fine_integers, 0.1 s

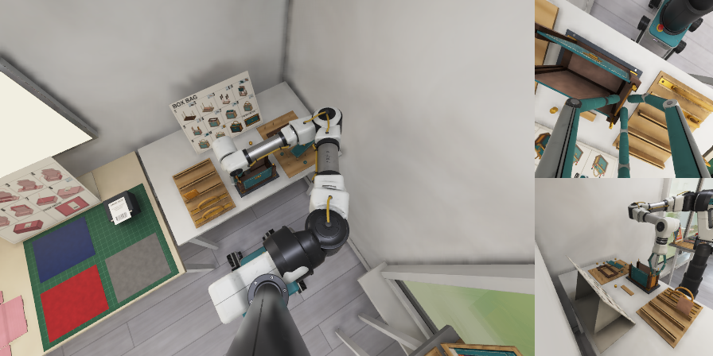R 449 -104 117, 2 -2 -100, 2 100 -2, 17, tips 0 -15 200, 13 7 200, -13 8 199. Base. Camera 30 -35 1133, 31 -18 -93, -50 -87 0
44896,-10392,11739,293,31202,-322,1733,0,-1546,19996,1252,730,19953,-1305,787,19920,0,0,0

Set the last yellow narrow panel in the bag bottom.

44877,-10310,13129,293,31199,-326,1734,0,-1582,19949,1247,715,19957,-1317,792,19915,-16,8,0
